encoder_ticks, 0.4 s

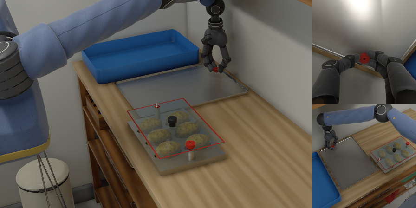R joints 103 -15 -126 47 -67 35 43, 929 231 43, 1 0 -100, -39 92 0, 20, tips 0 -23 176, 15 17 178, -15 23 178. Torso joints 611. Base. Camera 68 -1606 958, 27 84 -47, 94 -33 -6
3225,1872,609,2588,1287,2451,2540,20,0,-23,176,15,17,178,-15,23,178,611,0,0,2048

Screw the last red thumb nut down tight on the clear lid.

3279,1911,625,2686,1295,2449,2460,5,0,-12,172,15,8,175,-15,13,175,611,0,0,2048
